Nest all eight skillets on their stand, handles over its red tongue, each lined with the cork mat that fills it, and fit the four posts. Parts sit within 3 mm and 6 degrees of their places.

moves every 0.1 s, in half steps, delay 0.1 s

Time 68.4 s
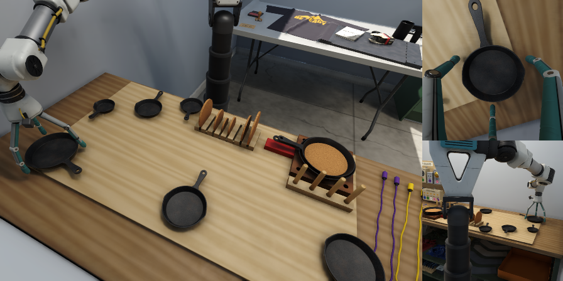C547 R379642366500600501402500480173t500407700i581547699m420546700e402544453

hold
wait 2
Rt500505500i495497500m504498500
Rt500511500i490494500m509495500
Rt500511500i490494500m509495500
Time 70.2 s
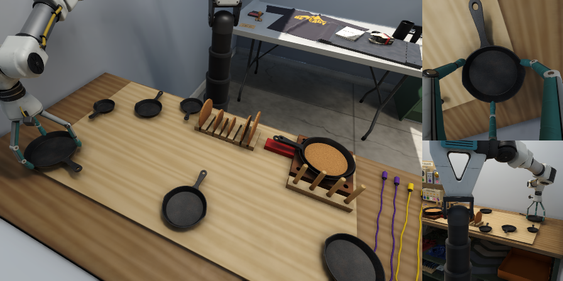C547 R380639367500600500403500475145t500422700i568540700m432540700e399542455

R538470530498454499500
R542470532500450500500
R541472534500450500500
R542476535501450498500
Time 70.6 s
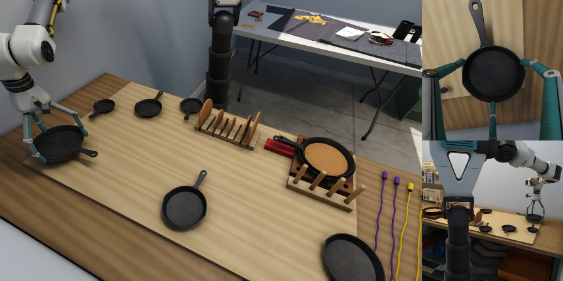C547 R386636371499600500413500450145t500422700i568540700m432540700e394539461

R542478535501450498500
R541478534501448498500
R542476532500448500500
R541476534500448500500
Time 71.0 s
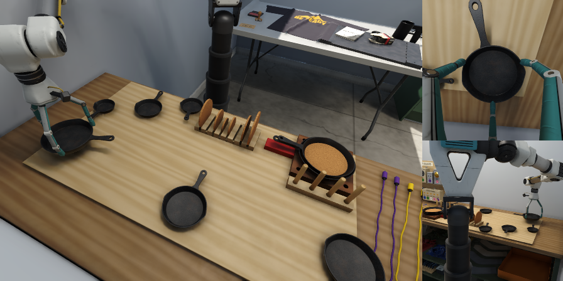C547 R392634376500600500431500428145t500422700i568540700m432540700e390535466

R542476535501448498500
R542478535501450498500
R541478534501450498500i473480502
R542478532500450500500
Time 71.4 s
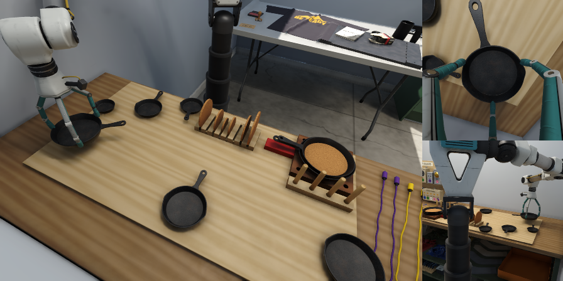C547 R399631381500600500455500411145t500421700i568540700m432540700e387532470

R541478534500448500500
R542478535501448498500
R542478535501448498500
R542476532501448498500
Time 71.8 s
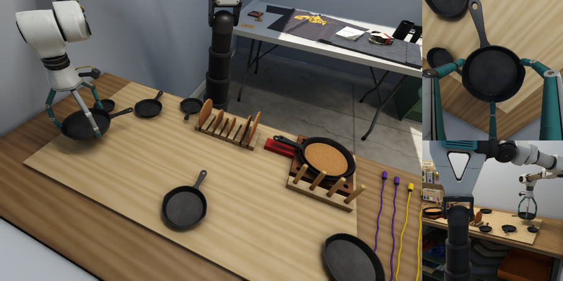C547 R406628387500600501486500401145t500421699i568540700m432540700e385529473

R542478532501448498500
R542478532501450498500
R541478534500450500500
R541478534500450500500
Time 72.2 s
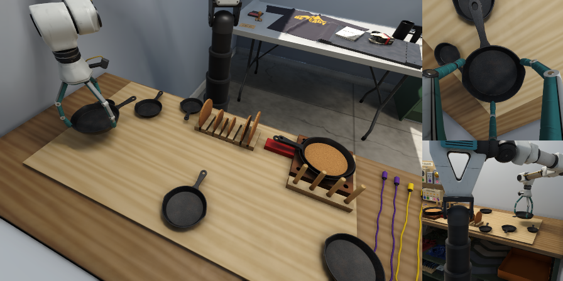C547 R412626392500600500515501401145t500421699i568540700m433540700e384526475

R541478534500448500500
R535480528501458498500
R524484518501472498500
R513490510
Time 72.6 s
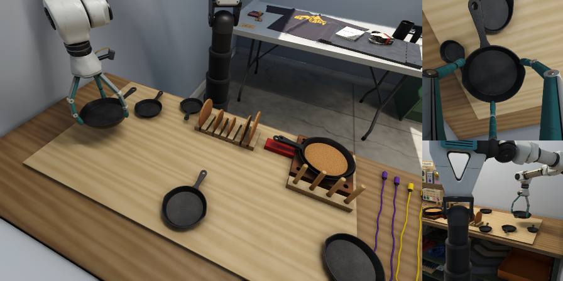C547 R417624395500600501535501406145t500421699i569540700m433540700e383524477

hold
hold
hold
Re500490496
hold
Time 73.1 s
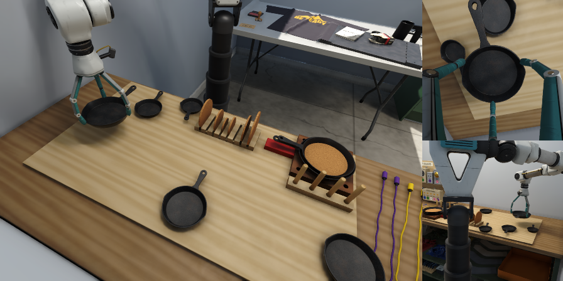C547 R417624396500600501537501407145t500421699i568540700m433540700e383524477

Rt501522502i472481502m525483502
Re500490496
hold
Re499488497
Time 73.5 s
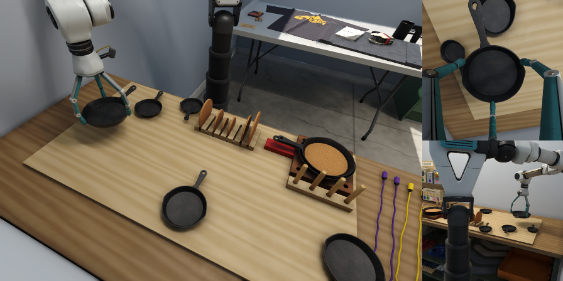C547 R417624396500600501537501407145t500421699i568540700m432539700e383522476

hold
R504492505499498502500e499488497
R514488512499486502500e498488499
R525484521500470500500e498488503
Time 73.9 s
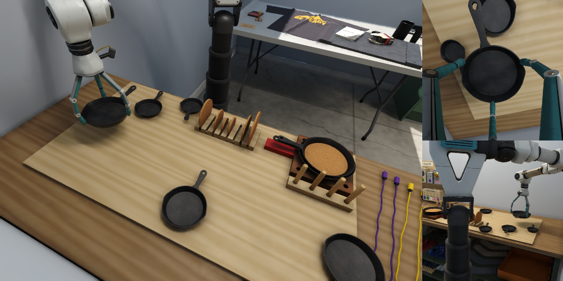C547 R417624396500600501537501407145t500421699i568540700m432539700e383521476

R535480528500458500500
R539478533500450500500
R541478534500448500500
R543478533500448500500
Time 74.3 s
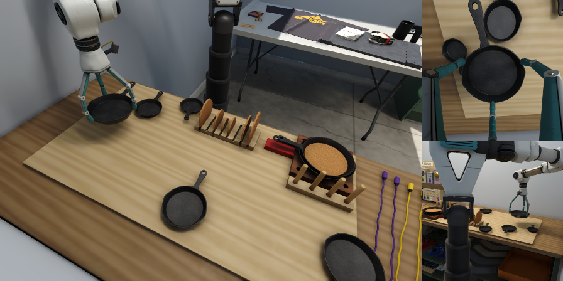C547 R423621400500600500561500420145t500421699i568540700m432539700e382519477

R543478533501448498500
R543478533500450500500
R541478534502450501500
R541478534502448501500
